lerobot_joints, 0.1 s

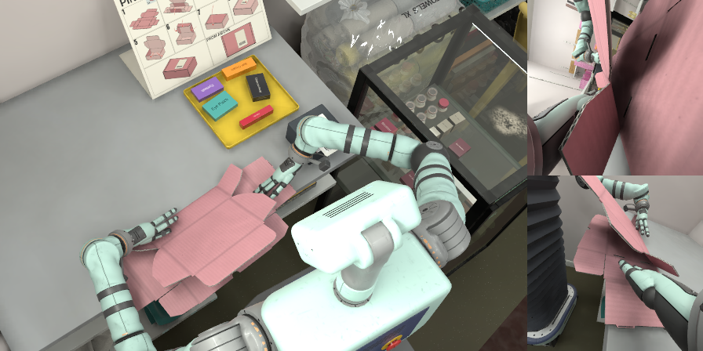R joints 42 47 -50 92 116 -82 -6, 393 -149 856, -39 -2 -92, 27 95 -14, 26, tips 46 87 62, 22 121 81, 3 131 83. L joints 16 26 -1 89 100 -85 -67, 476 216 848, 41 -22 -88, -3 97 -25, 21, tips 38 -89 63, 22 -119 82, 3 -127 88. Torso joints 301. Base. Camera -184 380 2340, 39 -30 -87, -50 -86 7
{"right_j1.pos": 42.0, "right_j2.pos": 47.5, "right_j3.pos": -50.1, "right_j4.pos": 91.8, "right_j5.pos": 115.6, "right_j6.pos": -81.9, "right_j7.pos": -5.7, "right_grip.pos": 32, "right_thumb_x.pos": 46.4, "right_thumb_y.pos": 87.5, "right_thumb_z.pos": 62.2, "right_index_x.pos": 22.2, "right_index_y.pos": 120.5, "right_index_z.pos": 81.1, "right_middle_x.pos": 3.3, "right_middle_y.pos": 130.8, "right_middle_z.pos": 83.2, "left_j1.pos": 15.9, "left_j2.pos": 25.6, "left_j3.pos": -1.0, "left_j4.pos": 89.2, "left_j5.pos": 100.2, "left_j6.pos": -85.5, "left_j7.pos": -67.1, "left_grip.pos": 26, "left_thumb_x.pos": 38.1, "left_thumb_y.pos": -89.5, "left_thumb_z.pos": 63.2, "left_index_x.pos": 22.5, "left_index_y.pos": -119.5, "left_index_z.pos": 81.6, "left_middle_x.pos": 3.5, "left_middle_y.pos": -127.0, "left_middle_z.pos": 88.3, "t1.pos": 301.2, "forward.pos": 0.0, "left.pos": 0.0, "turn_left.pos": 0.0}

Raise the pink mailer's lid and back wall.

{"right_j1.pos": 43.9, "right_j2.pos": 46.7, "right_j3.pos": -53.1, "right_j4.pos": 90.0, "right_j5.pos": 114.7, "right_j6.pos": -84.3, "right_j7.pos": -1.7, "right_grip.pos": 14, "right_thumb_x.pos": 47.0, "right_thumb_y.pos": 87.7, "right_thumb_z.pos": 62.7, "right_index_x.pos": 22.2, "right_index_y.pos": 120.6, "right_index_z.pos": 81.0, "right_middle_x.pos": -8.8, "right_middle_y.pos": 95.8, "right_middle_z.pos": 106.1, "left_j1.pos": 15.5, "left_j2.pos": 25.1, "left_j3.pos": -1.6, "left_j4.pos": 89.7, "left_j5.pos": 96.7, "left_j6.pos": -84.9, "left_j7.pos": -68.7, "left_grip.pos": 59, "left_thumb_x.pos": 71.1, "left_thumb_y.pos": -63.5, "left_thumb_z.pos": 69.2, "left_index_x.pos": 22.1, "left_index_y.pos": -119.8, "left_index_z.pos": 81.2, "left_middle_x.pos": 3.5, "left_middle_y.pos": -129.0, "left_middle_z.pos": 85.2, "t1.pos": 299.8, "forward.pos": -0.1, "left.pos": 0.0, "turn_left.pos": 0.0}
